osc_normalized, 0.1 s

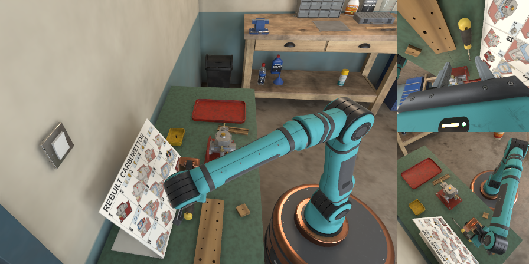R 588 411 127, 14 -48 -86, 96 28 0, 56. Camera 338 846 871, 33 -67 -66, -91 -41 -4

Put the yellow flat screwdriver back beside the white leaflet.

[-0.015, -0.003, 0.048, 0.004, -0.002, 0.000, -0.27]
